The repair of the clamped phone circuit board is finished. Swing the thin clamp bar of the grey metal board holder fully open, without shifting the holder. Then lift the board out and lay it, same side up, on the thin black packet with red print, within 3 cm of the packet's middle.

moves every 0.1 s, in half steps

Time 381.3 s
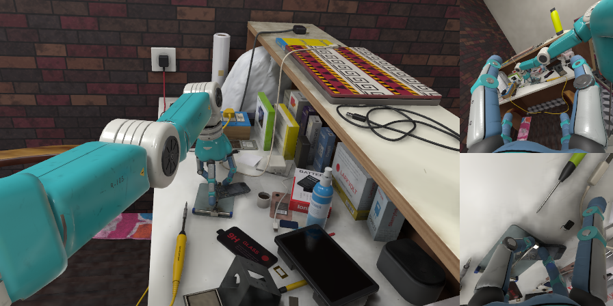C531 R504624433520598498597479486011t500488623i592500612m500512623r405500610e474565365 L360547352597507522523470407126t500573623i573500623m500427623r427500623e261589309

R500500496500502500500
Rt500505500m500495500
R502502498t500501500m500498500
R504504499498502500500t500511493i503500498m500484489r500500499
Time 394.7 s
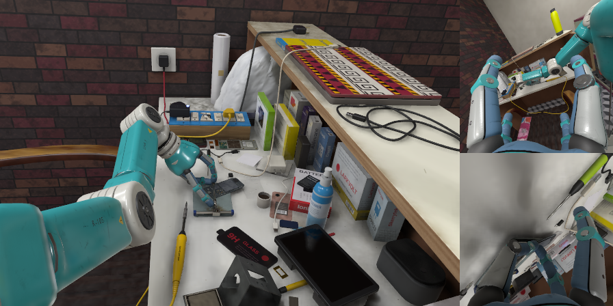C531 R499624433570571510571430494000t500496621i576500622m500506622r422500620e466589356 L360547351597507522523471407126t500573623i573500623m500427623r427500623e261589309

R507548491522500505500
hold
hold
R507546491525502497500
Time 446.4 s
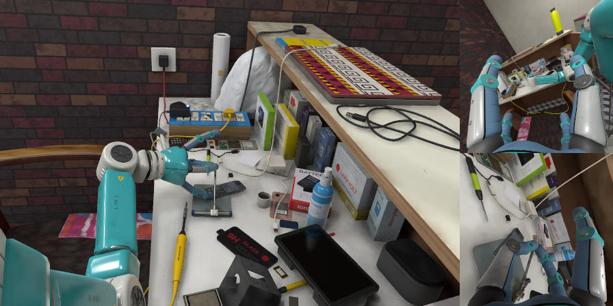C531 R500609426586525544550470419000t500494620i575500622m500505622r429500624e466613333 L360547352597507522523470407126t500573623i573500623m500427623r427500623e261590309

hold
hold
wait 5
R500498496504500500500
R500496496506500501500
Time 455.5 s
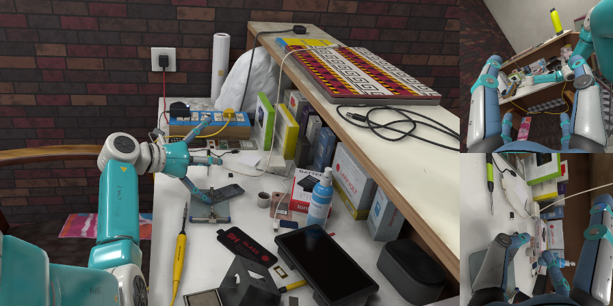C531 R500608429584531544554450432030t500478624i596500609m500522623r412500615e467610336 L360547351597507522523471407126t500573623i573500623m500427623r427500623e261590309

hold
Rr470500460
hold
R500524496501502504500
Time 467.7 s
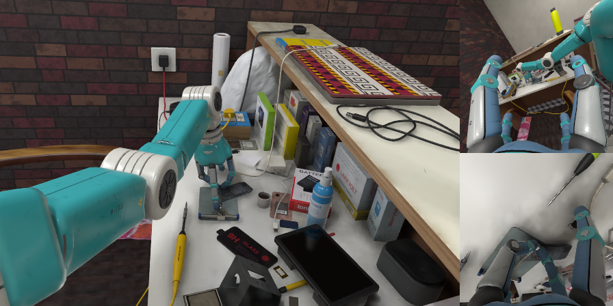C531 R504625430521598499598479494001t500494621i576500622m500509622r423500621e474576361 L360547352597507522523470407126t500573623i573500623m500427623r427500623e261590309

Ri498500501r501500500
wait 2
R496498500500498500500r502500501
R492498501500496500500
R490498501500494500500
R488498501500494500500
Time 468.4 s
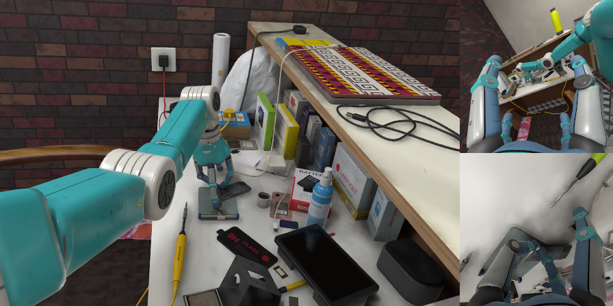C531 R503625431521598499598479496001t500494621i575500622m500509622r425500622e473577361 L360547352597507522523470407126t500573623i573500623m500427623r427500623e261590309

R488498502500494500500
R490498503
R491498505500496500500
R493498507
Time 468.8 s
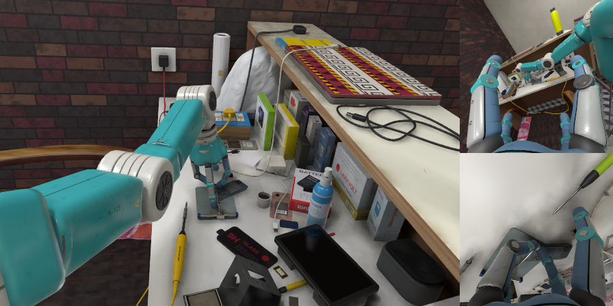C531 R501625431521598500598479500001t500495621i575500622m500509622r425500622e472577361 L360547351597507522523470407126t500573623i573500623m500427623r427500623e261590309

R495498507
R497498508
R497498508502498500500
R497498508
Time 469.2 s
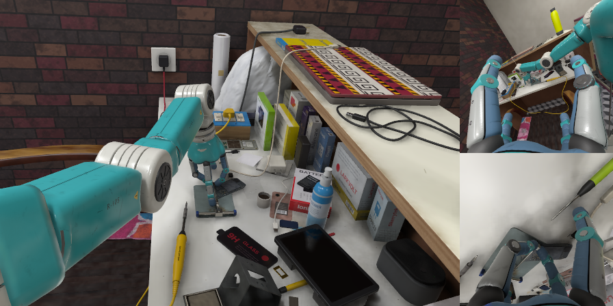C531 R500625433521598500598479501001t500495621i575500622m500509622r425500622e472574362 L360547352597507522523470407126t500573623i573500623m500427623r427500623e261590309

hold
hold
hold
hold
R500498498498500498500
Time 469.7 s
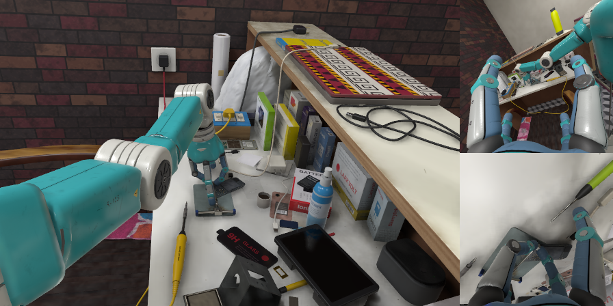C531 R500625434521598500598479501001t500495621i575500622m500509622r425500622e471574363 L360547352597507522523470407126t500573623i573500623m500427623r427500623e261590309

R500498498497500496500
R498500498497500494500
R498500498497500492500t500522483m500464465
R498500498497498490500
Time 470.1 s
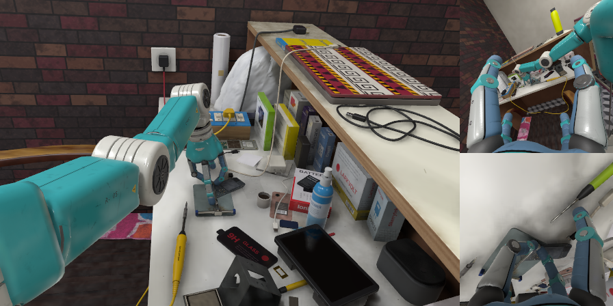C531 R500625434525597498597475502001t500495621i575500622m500509622r425500622e470572364 L360547352597507522523470407126t500573623i573500623m500427623r427500623e261590309

R496502498498496486500
R496504498500496484500
R496504498500496482500
R496506498500498482500t500520485m500463464
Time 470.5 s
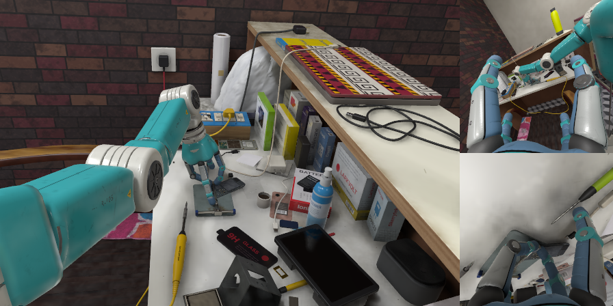C531 R499625434536593499593464504001t500496620i575500622m500510623r425500622e468576363 L360547351597507522523470407126t500573623i573500623m500427623r427500623e261590309

R496506498502500482500
R496506498502500482500t500518486m500462462
R496508498500500484500
R496508498500500484500
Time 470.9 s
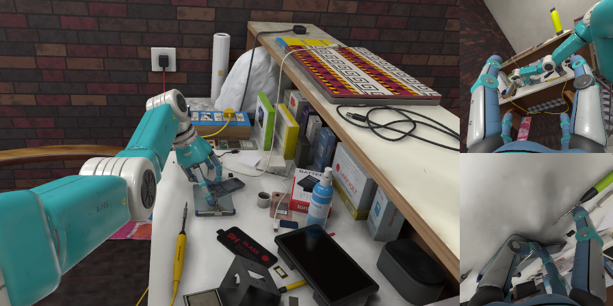C531 R499626434547588500588453503001t500497619i575500622m500512623r425500622e466580361 L360547351597507522523470407126t500573623i573500623m500427623r427500623e261590309

R497508496500500482500t500516489m500461461
R497510496500500482500
R497510496502500484500t500514490m500460460
hold
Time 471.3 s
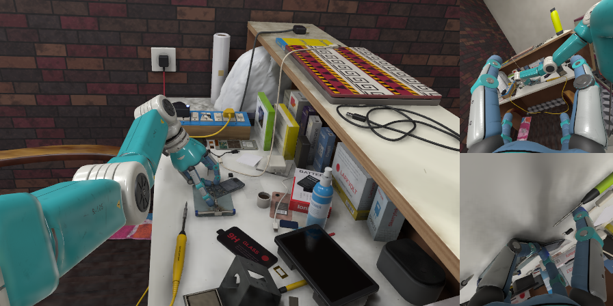C531 R499626433558581501581442503001t500498618i575500622m500512624r424500622e464582361 L360547351597507522523471407126t500573623i573500623m500427623r427500623e261590309

R500508498500500498500
R500508498t500513491m500459458
hold
hold
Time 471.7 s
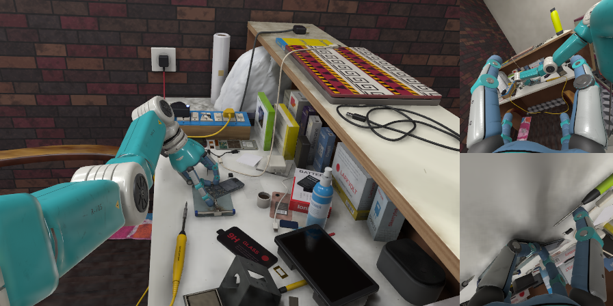C531 R498626433559581501580441503000t500499618i575500622m500512624r424500622e463582361 L360547351597507522523470407126t500573623i573500623m500427623r427500623e261590309

R502510496504500497500t500512493
R503512494509500493500
R503514492511500493500
R503518492513500494500t500513491m500459457
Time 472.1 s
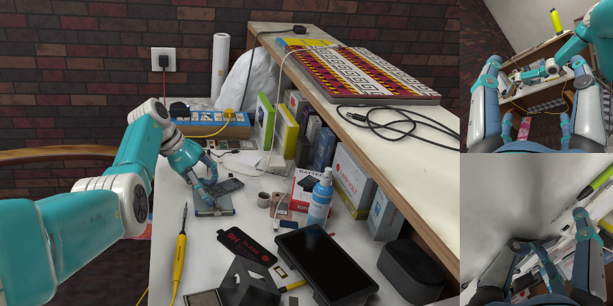C531 R498625433563577506577437500000t500497620i575500622m500508621r424500622e464586359 L360547351597507522523471407126t500573623i573500623m500427623r427500623e261590309

R505524491511500493500t500520483m500467471
R505528491511502495500t500521482m500467470r501500500
R505530491517502496500
R505534489521502497500
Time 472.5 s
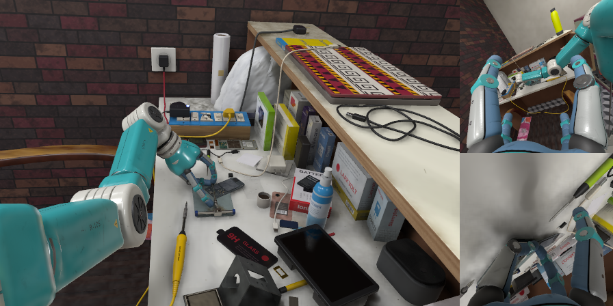C531 R498624433568573509573432497000t500496621i575500622m500506622r423500621e464589356 L360547351597507522523471407126t500573623i573500623m500427623r427500623e261590309

R506538487524502499500m500467468
R508544487526502501500
R508546487524502503500
R507550489522502505500
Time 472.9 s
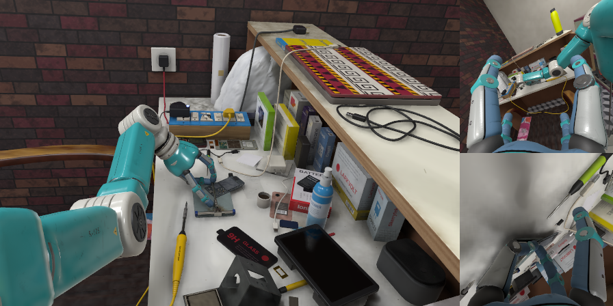C531 R498624433570570512571430495000t500496621i575500622m500506622r423500620e464592355 L360547351597507522523471407126t500573623i573500623m500427623r427500623e261590309

R507550489
Rt500522481r501500501
R507548489522502505500
R507548489525504497500
R505546491526504489500
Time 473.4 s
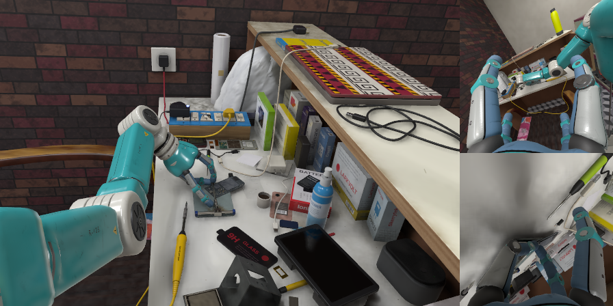C531 R498624433572568511569428494000t500496621i575500622m500506622r423500620e463592355 L360547351597507522523471407126t500573623i573500623m500427623r427500623e261590309

R505544491526504487500
R505542491528506487500
R505540493528506487500
R505540493528504487500
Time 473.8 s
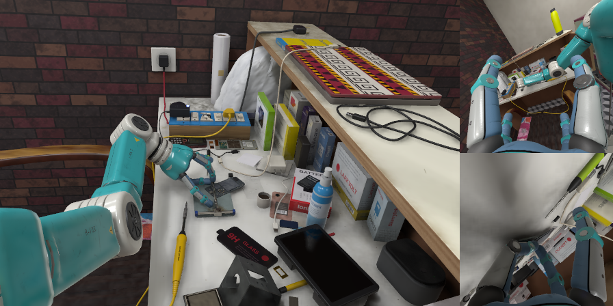C531 R498623433581558511559420491000t500496621i575500622m500506622r422500620e462592355 L360547351597507522523471407126t500573623i573500623m500427623r427500623e261590309

R505538495530504488500
R505538495530506488500
R505538495529506492500
R505536495529504495500
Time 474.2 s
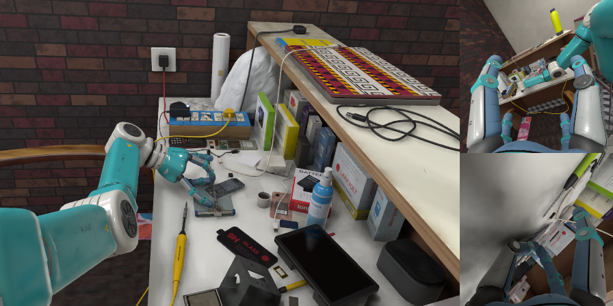C531 R498623433587548512550414486000t500496621i575500622m500506622r422500620e460592355 L360547351597507522523471407126t500573623i573500623m500427623r427500623e261590309

R504536497528502499500
R504538497528502499500
R504538497530504500500
R504538499530504500500
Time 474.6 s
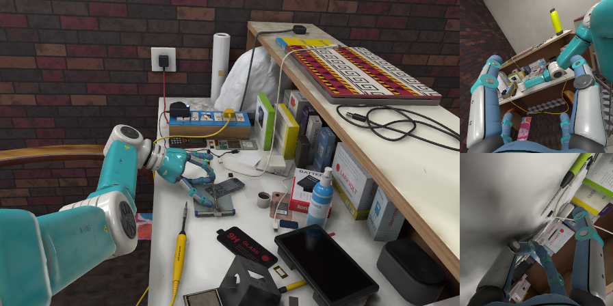C531 R498622433588545513547413483000t500496621i575500622m500506622r422500620e460593355 L360547351597507522523471407126t500573623i573500623m500427623r427500623e261590309

R504538499530502500500
R504538499532502500500
R504536500532504502500
R504536500534504502500
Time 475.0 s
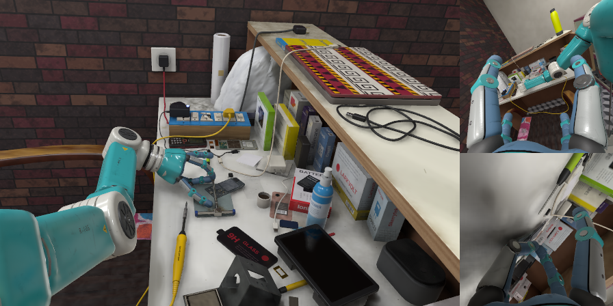C531 R498622433590542513544412480000t500496620i575500622m500506622r421500620e459593355 L360547351597507522523471407126t500573623i573500623m500427623r427500623e261590309

R502536500536502504500
R502536500536502504500
R504538502536504504500
R502538502536504504500
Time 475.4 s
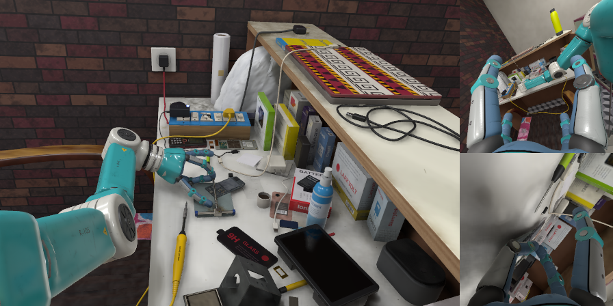C531 R499621432590540514542413476000t500496620i575500622m500506622r421500620e460594354 L360546351597507522523471407126t500573623i573500623m500427623r427500623e261590309

hold
hold
hold
R501540504535502506500
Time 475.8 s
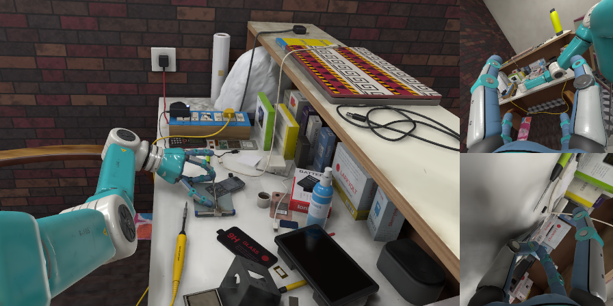C531 R498621432591539514542413475000t500496620i575500622m500506622r421500620e460594354 L360546351597507522523471407126t500573623i573500623m500427623r427500623e261590309

R504538502539502509500
R504536502539500509500
R504536502537500509500
R504538502537500509500
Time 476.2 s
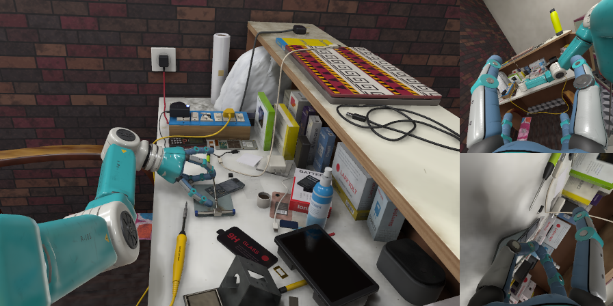C531 R499619432590540517543415470000t500496620i575500622m500506622r422500620e461596352 L360546350597507522523471407126t500573623i573500623m500427623r427500623e261590309

R504538502537500509500
R504538502535500510500
R504538502535500510500
R504538502535500510500
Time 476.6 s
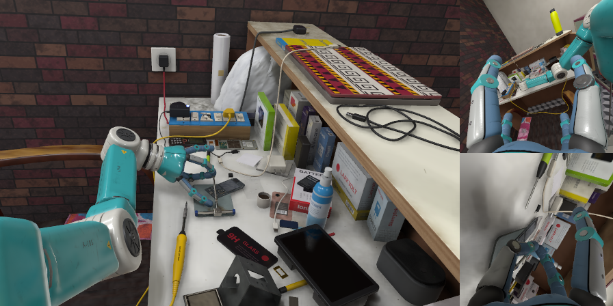C531 R499618432589540520545417466000t500496620i575500622m500506622r422500620e462598351 L360546350597507522523471407126t500573623i573500623m500427623r427500623e261590309

R504538500535500510500
R504536500535500512500
R504536500535500512500
R504536500533500510500
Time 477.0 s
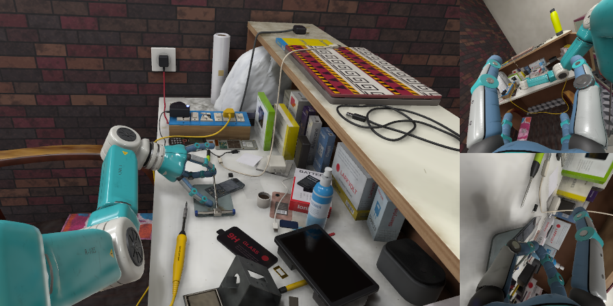C531 R499617431588541523547421461000t500496620i575500622m500506622r421500620e463600348 L360546350597507522523471407126t500573623i573500623m500427623r427500623e261590309

R504536500533500510500
R504534500533500512500
R504534500531500512500
R504534500529500510500
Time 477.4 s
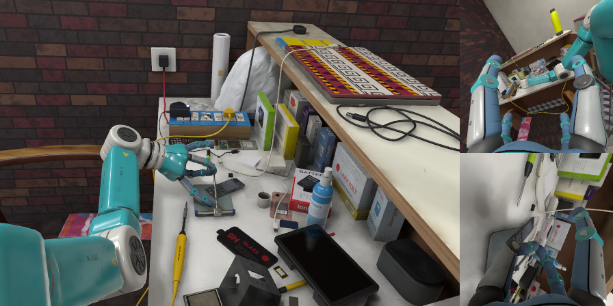C531 R499616431587542527550424458000t500496620i575500622m500506622r420500619e464602346 L360546351597507522523471407126t500573623i573500623m500427623r427500623e261590309

R504534500527502509500
R504532500527502509500
R504532500
R504530500525502509500
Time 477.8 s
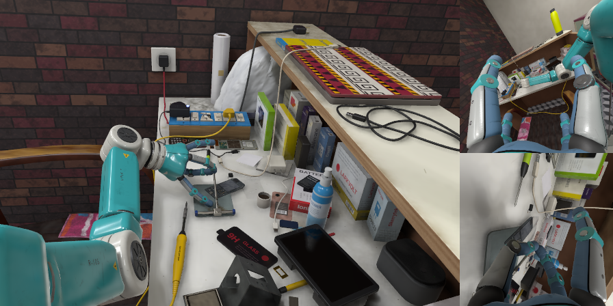C531 R499615431586542529551426455000t500496620i575500622m500506622r420500619e465603345 L360546351597507522523471407126t500573623i573500623m500427623r427500623e261590309

R504530500525502509500
R504530500
hold
hold
R502530500520502504500
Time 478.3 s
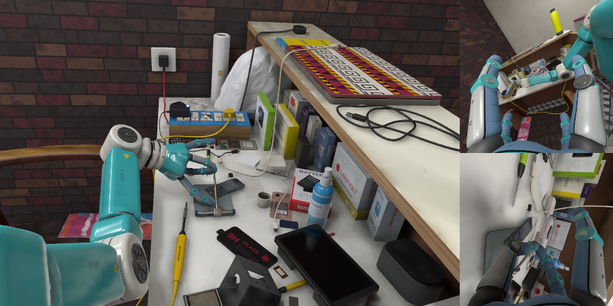C531 R499615430586542530551428453000t500496620i575500622m500506622r421500619e465604344 L360546351597507522523471407126t500573623i573500623m500427623r427500623e261590309

R502526500522502505500
R502524498
R502522498
R502520498520502504500
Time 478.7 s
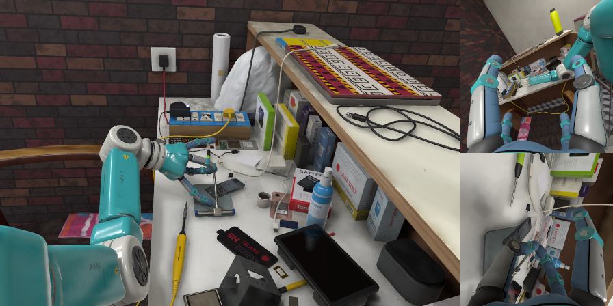C531 R499614430586541531551430451000t500496620i575500622m500506622r421500620e466604344 L360547351597507522523471407126t500573623i573500623m500427623r427500623e261590309

R502518498520502504500
R502514496520502504500
R502512496520502502500
R502510496520502502500
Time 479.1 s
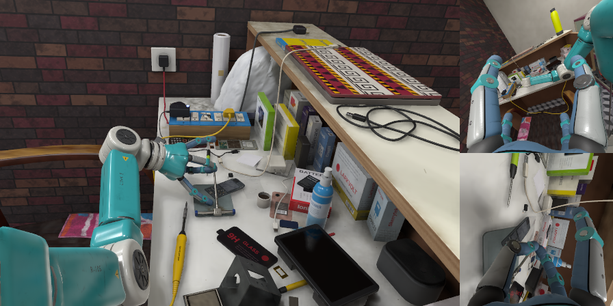C531 R499614430586539532551433446000t500496620i575500622m500506622r423500621e466605343 L360547351597507522523471407126t500573623i573500623m500427623r427500623e261590309

R502508496518502502500r502500501e510510485
R503506494516502502500
R503506494516502502500
R503504494516502500500
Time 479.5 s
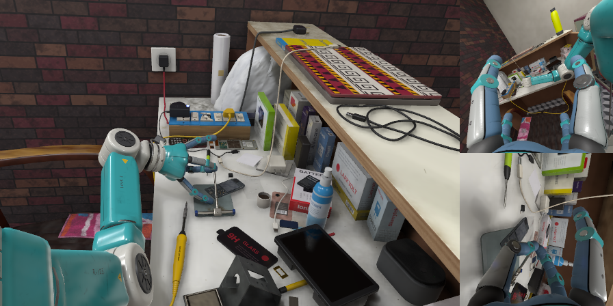C531 R499613429586537534550437441000t500496620i575500622m500506622r426500622e467606341 L360547351597507522523471407126t500573623i573500623m500427623r427500623e261590309

R501502494514500500500
R501502494512500501500
R503502494512502501500
R501502494514502502500
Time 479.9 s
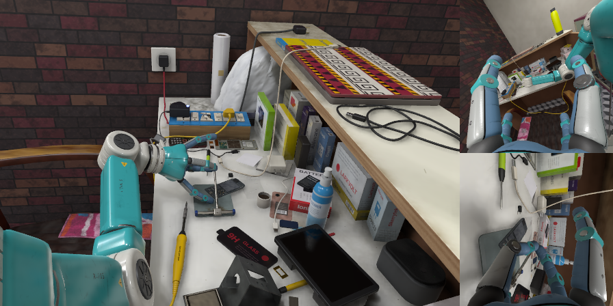C531 R499612429587535536550440437000t500496620i575500622m500506622r427500622e467607340 L360547351597507522523471407126t500573623i573500623m500427623r427500623e261589309

R501500494514502502500
R501500494514502502500
R501500494514502502500
R501500494514502502500
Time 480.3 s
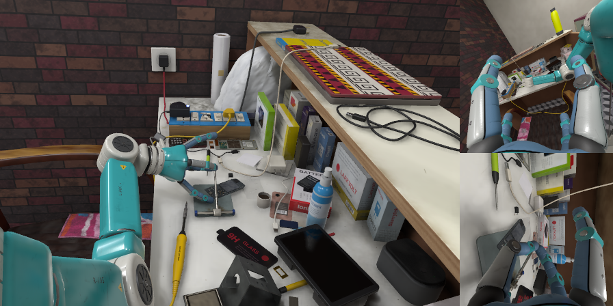C531 R499611428587533538550446432000t500496620i575500622m500506622r427500623e468609338 L360547351597507522523471407126t500573623i573500623m500427623r427500623e261590309

R501500494514502502500
R500502496510502501500
hold
hold
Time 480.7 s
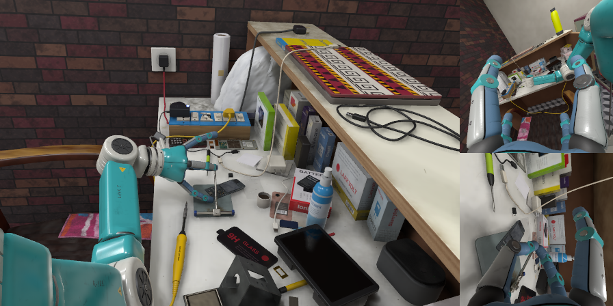C531 R500611428587531538549449429000t500495621i575500622m500506622r428500623e468609338 L360547351597507522523471407126t500573623i573500623m500427623r427500623e261590309

R500500498508500501500
R500500496510500501500
R500498496510502501500
R500498496510502501500
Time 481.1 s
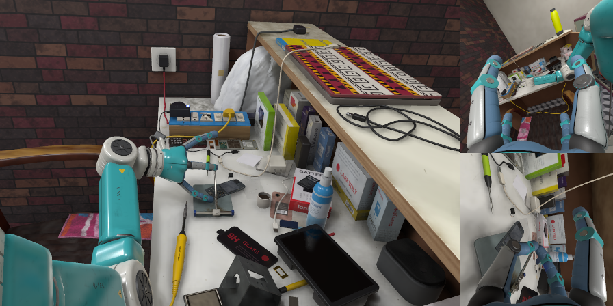C531 R500611427587529539549452427000t500495621i575500622m500506622r428500623e468610337 L360547351597507522523470407126t500573623i573500623m500427623r427500623e261590309

R500498498512500501500
R498496498512500501500
R499496496510500501500
R500496496510502501500
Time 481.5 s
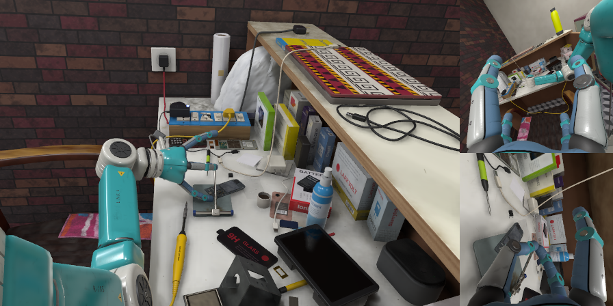C531 R500610427587527541549457424000t500495621i575500622m500506622r428500623e468611336 L360547352597507522523470407126t500573623i573500623m500427623r427500623e261590309

R500496496510502501500
R500496498510500501500
R500496498510500501500
R500496496510502501500
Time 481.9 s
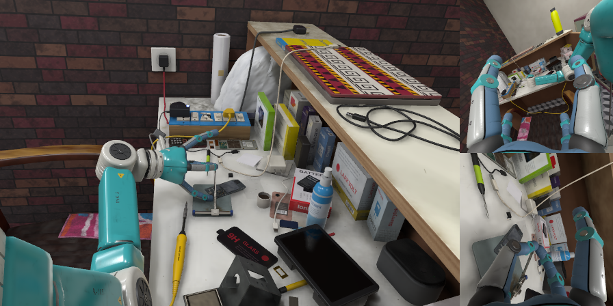C531 R500609427587526542549462422000t500495621i575500622m500506622r427500623e468611335 L360547351597507522523470407126t500573623i573500623m500427623r427500623e261590309

hold
hold
hold
R500494496504500499500
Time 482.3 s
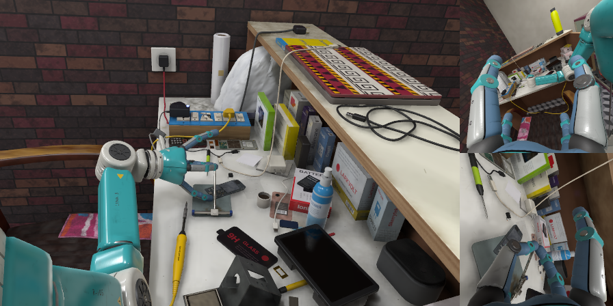C531 R500609426587525542549464421000t500495621i575500622m500506622r427500622e468611335 L360547352597507522523470407126t500573623i573500623m500427623r427500623e261590309

R499492494508500499500
R501490494510500501500
R499490494508500501500
R499490494508500499500
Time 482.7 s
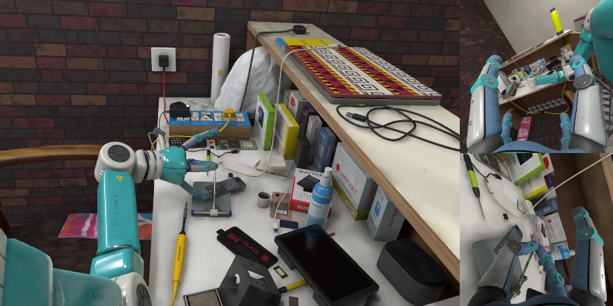C531 R500608425587523543549468419000t500495621i575500622m500506622r427500622e468612333 L360547352597507522523470407126t500573623i573500623m500427623r427500623e261590309

R499492494510500499500
R501492492510500501500
R501492492510500501500
R501492492510500501500
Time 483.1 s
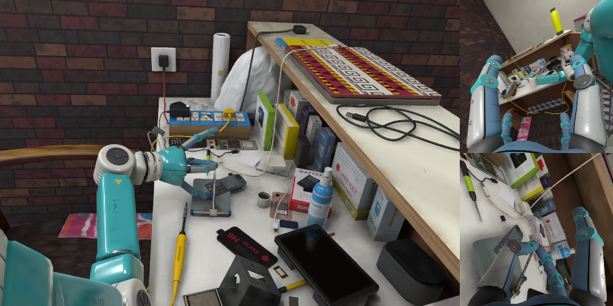C531 R500607424587520545549474417000t500495621i575500622m500506622r427500622e469613331 L360547352597507522523470407126t500573623i573500623m500427623r427500623e261590309

R501492494510500499500
R501492494510500499500
R499492494510500501500
hold
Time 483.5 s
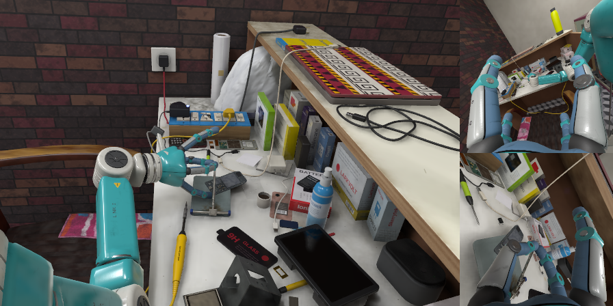C531 R500606423587518546549479416000t500495621i575500622m500506622r427500622e469614330 L360547352597507522523470407126t500573623i573500623m500427623r427500623e261590309

R500496496
hold
hold
hold
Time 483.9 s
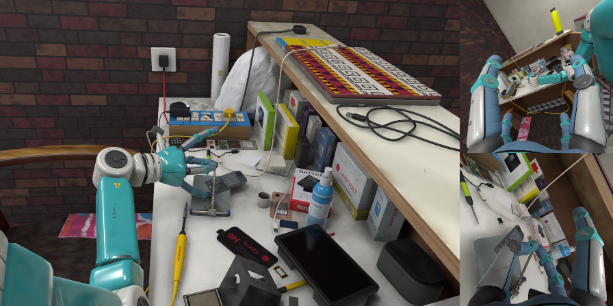C531 R500605423587518546549479416000t500495621i575500622m500506622r427500622e469614330 L360547352597507522523470407126t500573623i573500623m500427623r427500623e261590309

Rt500518486m500473477r499500500
R500498500t500514490m500480484
Rt500511493m500484488
Rt500508495m500487491
Rt500507496m500489493r498500499
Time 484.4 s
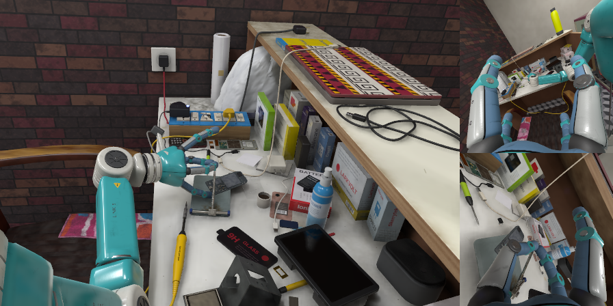C531 R500605423587518546549479416000t500495621i575500622m500507622r427500623e469614330 L360547352597507522523470407126t500573623i573500623m500427623r427500623e261590309

Rt500505497m500491494
Rm500492495
Rt500504498m500493496
Rm500494496
hold
Rt500503498i501500500m500495497r497500499
Ri502500499m500496498r496500498
Rt500502499i503500498r494500498
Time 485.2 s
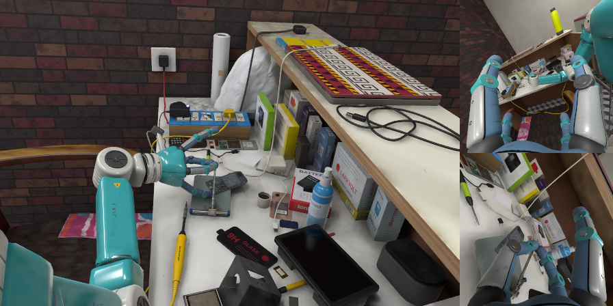C531 R500605423587517546549479416000t500495621i576500622m500508622r427500623e469614330 L360547352597507522523470407126t500573623i573500623m500427623r427500623e261590309

Ri504500498m500497498r493500497
Rt500502499i504500498r492500497
Rt500501499i504500498m500498499r493500496
Ri504500498m500499499r492500496
